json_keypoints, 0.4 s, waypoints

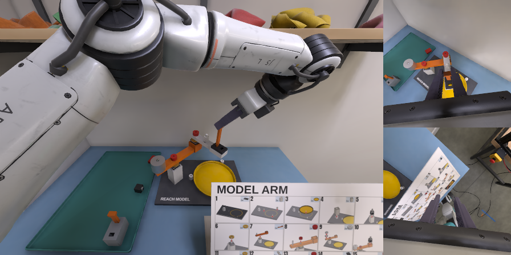R 334 -299 323, 0 0 -100, -65 -76 1, 40. L 542 52 308, 30 55 -78, 88 -48 0, 21. Base. Camera 155 29 530, 80 27 -54, 32 -95 0
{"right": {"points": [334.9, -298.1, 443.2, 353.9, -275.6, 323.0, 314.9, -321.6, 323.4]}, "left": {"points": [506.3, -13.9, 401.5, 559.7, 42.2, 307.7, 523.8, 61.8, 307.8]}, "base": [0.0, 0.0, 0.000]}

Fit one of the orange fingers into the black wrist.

{"right": {"points": [334.8, -298.3, 443.2, 353.8, -275.7, 323.1, 314.8, -321.8, 323.4]}, "left": {"points": [505.6, -13.5, 369.4, 549.8, 47.5, 275.5, 532.2, 57.0, 275.5]}}
